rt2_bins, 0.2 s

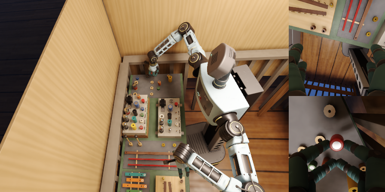R 321 -500 902, 1 0 -100, -70 -72 -1, 19, tips 19 -18 131, 19 18 130, -19 5 127, -19 -7 127. L 340 299 1119, 0 0 -100, 0 -100 0, 112, tips 19 66 131, 19 -66 131, -19 -66 131, -19 66 131. Base. Camera 447 482 2176, 0 -53 -85, -97 19 -12

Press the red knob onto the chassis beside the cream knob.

0 125 156 148 128 128 128 246 128 128 128 128 128 128 128 128 128 128 128 128 128 128 128 128 128 128 0 128 128 128 128 128 128 128 128 128 128 128 128 128 128 128
